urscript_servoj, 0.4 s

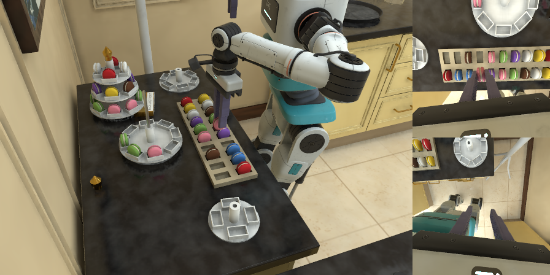R joints 134 52 -88 134 -45 97 -95, 240 -179 249, 0 0 -100, 0 -100 0, 50. L joints 122 77 -114 127 -83 91 67, 353 334 109, 5 2 -100, 33 -95 0, 21. Torso joints 391. Base. Camera 472 1120 707, -7 -76 -64, -99 10 -1
servoj([2.3328, 0.9108, -1.5397, 2.3335, -0.7916, 1.6863, -1.6624]) # right
rq_move(155) # right
servoj([2.1337, 1.3488, -1.9931, 2.2113, -1.4435, 1.5849, 1.1699]) # left
rq_move(213) # left
set_torso([0.391])
set_base([0.000, 0.000, 0.0000])

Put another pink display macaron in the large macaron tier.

servoj([2.3318, 0.9122, -1.5403, 2.3339, -0.7929, 1.6860, -1.6635]) # right
servoj([2.1234, 1.1992, -2.0168, 2.0839, -1.5325, 1.5204, 1.4398]) # left
rq_move(225) # left
